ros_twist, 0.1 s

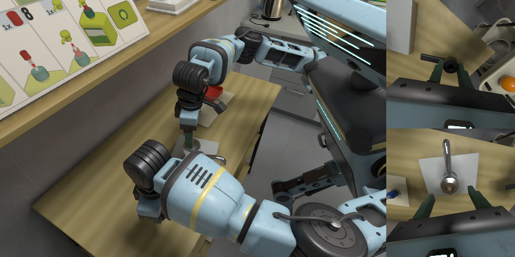R 572 4 176, 0 0 -100, 12 99 0, 80. L 649 236 130, 0 0 -100, 12 99 0, 33. Base. Camera 559 495 698, 1 -70 -71, -100 -2 0

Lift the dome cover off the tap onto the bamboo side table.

right_twist: {linear: {x: 0.000, y: -0.011, z: -0.095}, angular: {x: 0.00, y: 0.00, z: 0.00}}
right_gripper: {position: 0.080}
left_twist: {linear: {x: 0.000, y: 0.000, z: 0.000}, angular: {x: 0.00, y: 0.00, z: 0.00}}
left_gripper: {position: 0.000}
cmd_vel: {linear: {x: 0.000, y: 0.000}, angular: {z: 0.00}}
